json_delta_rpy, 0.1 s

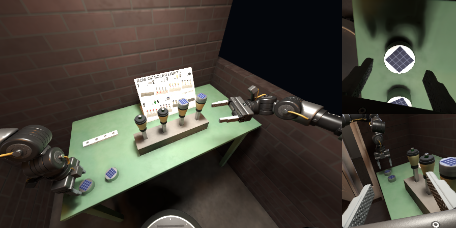R 506 -211 292, -10 99 -9, 99 10 3, 80. L 305 388 76, 0 0 -100, 97 24 1, 77. Base. Camera 131 -1 662, 70 -1 -71, -2 -100 0

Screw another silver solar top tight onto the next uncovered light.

{"left": {"position": {"x": 0.6, "y": 0.2, "z": -11.0}}}
